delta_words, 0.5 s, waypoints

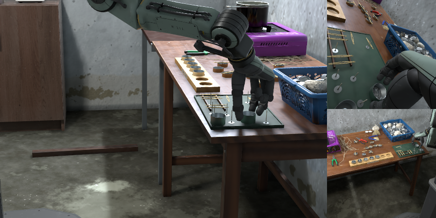R 224 443 1339, 0 100 0, 69 0 72, 51, tips 19 21 149, 31 91 150, 8 91 150, -13 49 80. Camera 480, 0 31 95, 100 -1 0

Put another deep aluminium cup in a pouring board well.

R right 0 close 17t500508500i500489500m500491500r500500500
